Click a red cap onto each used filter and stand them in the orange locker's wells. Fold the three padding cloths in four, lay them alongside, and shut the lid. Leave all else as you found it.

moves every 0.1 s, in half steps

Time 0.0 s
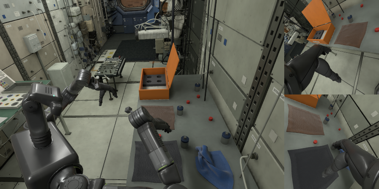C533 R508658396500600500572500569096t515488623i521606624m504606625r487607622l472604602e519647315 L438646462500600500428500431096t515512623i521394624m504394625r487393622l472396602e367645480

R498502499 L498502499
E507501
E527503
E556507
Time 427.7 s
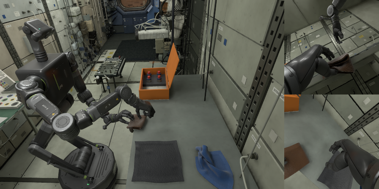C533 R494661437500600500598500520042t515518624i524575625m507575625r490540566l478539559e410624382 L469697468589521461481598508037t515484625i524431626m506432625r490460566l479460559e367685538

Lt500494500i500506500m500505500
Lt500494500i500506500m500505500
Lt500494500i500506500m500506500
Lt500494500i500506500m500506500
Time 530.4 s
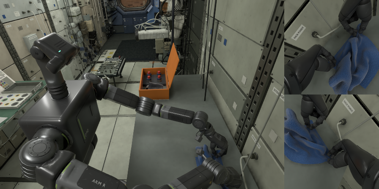C533 R582695353504600502593496536003t513533625i524552626m506550626r490540562l479539556e492632305 L587695391504600498413504549000t516460624i524453625m506448626r490460564l479461558e496646439

Rt503520493i497490496m500491495r500500497l500500498 Lt501481493i498506497m499510495r500500497l501499497
Rt504526491i496487495m499488494r500500497l500500498 Lt502477490i497508496m499512493r500500497l500500498
R498508496t504526490r500500497l500501498 Li497509496l500500498
Ri497487495l500501498 Lt503480491r500500497l500500498
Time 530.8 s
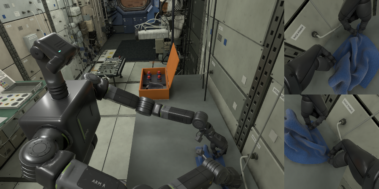C533 R582695353504600502593496536001t514534625i523551626m508549626r490540559l479540553e492632305 L587695391503600498413504549000t514455623i524452625m505452624r490460561l479461555e496646439

Rt504527490i497486495r500501498l500501498 Ll500499498
Rm497488494 Li496509496r500499497l500499498
Rr500501499l500501499 Ll500499498
Rm498487493r500501499l500501499 Lr500499498l500499498
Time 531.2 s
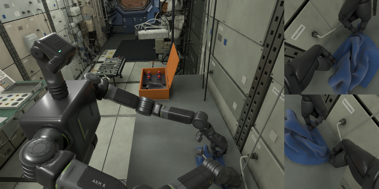C533 R583695353504600502593496536000t512533625i522549625m503548626r490541557l478541552e492632305 L587695391503600498413504548000t514453622i524452625m504453623r490459558l478459552e495646439

Ri498488495
Rr499501499 Lm501507496r499499499l500499499
Rr499501499
Rt504529489 Lr500499499
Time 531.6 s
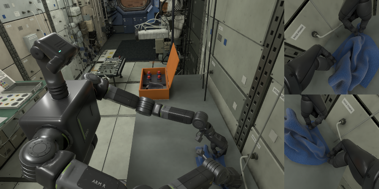C533 R583695353504600501593496536000t514533625i525547624m506549626r490542556l478542551e492632304 L587695391503600498413504548000t516452622i524451625m507452624r490458556l478458551e495646439

Rm498487493r500501499 Lr500498499
L500500500
L500496500
L500492500502498500500
L502486500
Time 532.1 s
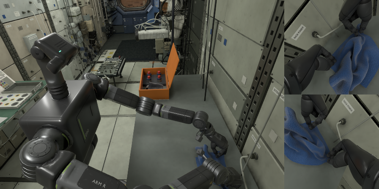C533 R583695353504600501593496536000t514533625i525547624m507548626r490543556l478542551e492632304 L587694391503600498412504548000t516452622i524451625m507452624r490457556l478458551e496646439

L502482500
R496510500 L500486500
hold
hold
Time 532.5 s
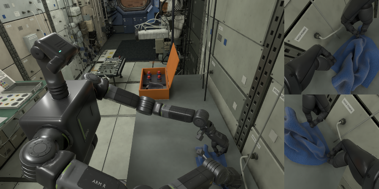C533 R583694353504600501593496536000t514533625i525547624m507548626r490543556l478542551e492632304 L588692391503600499412504548000t516452622i524451625m507452624r490457556l478458551e496645440

Lt501488494i497508496m498506496
Lr500500501
Lt502485494i496509496m498508496
L500500500t502486493m500507496
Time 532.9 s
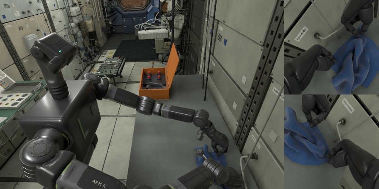C533 R583695353504600501593496536000t514533625i525547624m507548626r490543556l478542551e492632304 L588692391503600499412504548000t515451622i524451625m505452624r490457556l478458551e496645440

L500496500500500502500t501498498i499500499m501498499r500501502l501501502
L502492500t501519502i501486501m502482501r500503504l501503504
L504488500t500531503i501475501m501475502r500502507l500501505
L504488498500500502500t499532503i501480500m500479502r500501504l500501504
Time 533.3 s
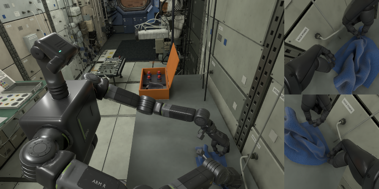C533 R583695353504600501593496536000t514533625i525547624m507548626r490543556l478542551e492632304 L588690391502600499412503548012t516465623i524438626m507438625r490459561l479460555e497644439

L502488498t499519501i499485499m500485501r500500502
L502490500r500500502l500500502
Lr500501503
Lr500500502l500500502
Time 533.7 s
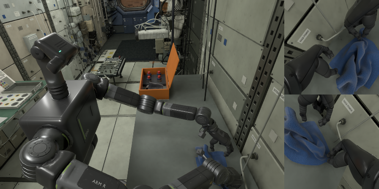C533 R583695353504600501593496536000t514533625i525547624m507548626r490543556l478542551e492632304 L589688391502600499412502548046t515484624i524423625m507423625r490460564l478460558e498642438

Lr500500502
Lr500500501
hold
Ll501501501
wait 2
L498508498502498500500
L496516496502496500500
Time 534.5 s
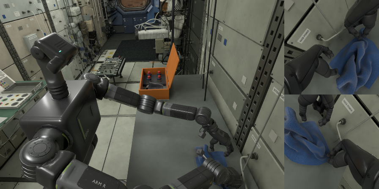C533 R583695353504600501593496536000t514533625i525547624m507548626r490543556l478542551e492632304 L589688391502600499412502547046t515484624i523423625m507423625r490460566l479461560e498642438

L494522496500496500500
L494520496500496500500
L496512498
hold
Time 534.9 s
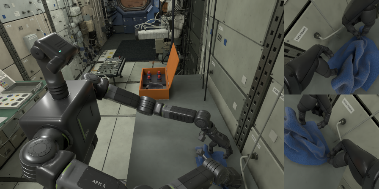C533 R583695353504600501593496536000t514533625i525547624m507548626r490543556l478542551e492632304 L588692390501600500411501545046t515484624i523423625m507423625r490460566l479461560e497643437

hold
hold
L498504500
hold
L498506500
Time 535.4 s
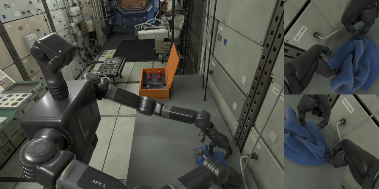C533 R583695353504600501593496536000t514533625i525547624m507548626r490543556l478542551e492632304 L588692390501600500411501545046t515484624i523423625m507423625r490460566l479461560e497644437

L498506500498500498500
L496510500
L496510502
L498510502
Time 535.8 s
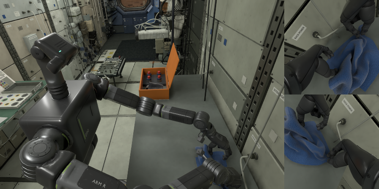C533 R583695353504600501593496536000t514533625i525547624m507548626r490543556l478542551e492632304 L588694390502600499411502545046t515484624i523423625m507423625r490460566l479461560e496645438

L500510502
L498512500
L498512500
R498502500 L498502500t500499500
